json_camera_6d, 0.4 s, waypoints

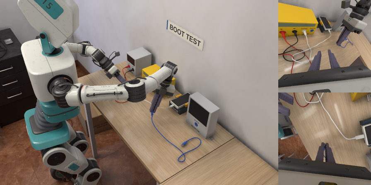R 75 94 1512, -31 83 45, 95 24 22, 7. L -49 -20 1579, 67 71 22, 20 11 -97, 30. Base. Camera 1109, 0 -77 -63
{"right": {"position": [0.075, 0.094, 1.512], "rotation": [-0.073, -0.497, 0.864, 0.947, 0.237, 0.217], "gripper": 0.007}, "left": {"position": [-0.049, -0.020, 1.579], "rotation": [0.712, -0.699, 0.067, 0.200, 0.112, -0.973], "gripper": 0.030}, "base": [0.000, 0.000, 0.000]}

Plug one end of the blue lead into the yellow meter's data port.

{"right": {"position": [0.048, 0.065, 1.536], "rotation": [0.259, -0.532, 0.806, 0.798, 0.588, 0.132], "gripper": 0.000}, "left": {"position": [-0.049, -0.020, 1.579], "rotation": [0.712, -0.699, 0.067, 0.200, 0.111, -0.973], "gripper": 0.030}, "base": [0.000, 0.000, 0.000]}
